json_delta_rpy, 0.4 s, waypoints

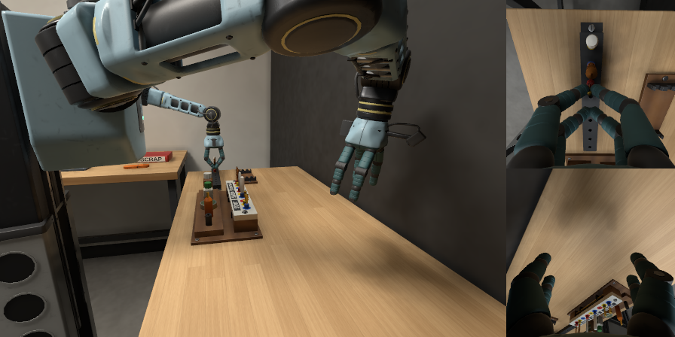R 507 -277 151, -6 12 -99, -91 -41 0, 110, tips 19 -63 131, 19 63 131, -19 63 131, -19 -63 131. L 413 407 56, 0 0 -100, 96 -27 0, 1, tips 19 7 131, 19 -10 131, -19 -6 130, -19 5 130. Base. Camera 105 -625 309, 42 87 -25, 90 -43 -1

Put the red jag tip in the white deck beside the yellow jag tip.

{"right": {"position": {"x": -0.2, "y": 0.0, "z": 0.1}, "thumb": {"thumb_x": -0.1, "thumb_y": 0.7, "thumb_z": -0.3}, "index": {"index_x": 0.0, "index_y": 0.2, "index_z": -0.2}, "middle": {"middle_x": 0.0, "middle_y": 0.1, "middle_z": -0.1}, "ring": {"ring_x": 0.0, "ring_y": -0.6, "ring_z": 0.1}}, "left": {"position": {"x": -2.2, "y": -15.6, "z": 44.7}, "thumb": {"thumb_x": 0.0, "thumb_y": -5.1, "thumb_z": -2.0}, "index": {"index_x": 0.0, "index_y": 8.2, "index_z": -3.0}, "middle": {"middle_x": 0.0, "middle_y": 4.2, "middle_z": -1.9}, "ring": {"ring_x": 0.0, "ring_y": -4.1, "ring_z": -1.9}}}
